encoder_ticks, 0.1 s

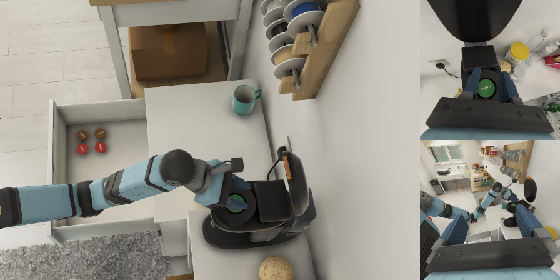R joints 51 19 -21 137 -105 68 5, 398 -59 719, 22 97 -7, 97 -22 12, 94. L joints 34 16 -4 112 -152 88 -2, 676 293 508, 79 -26 -56, -31 -95 0, 37. Torso joints 305. Camera 525 -19 1515, 9 41 -91, 99 -12 4
2629,2269,1807,3612,850,2816,2101,94,2439,2224,2007,3322,320,3047,2028,37,305

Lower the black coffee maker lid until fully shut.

2626,2269,1807,3612,849,2815,2100,94,2516,2265,1966,3303,348,3074,2087,31,306
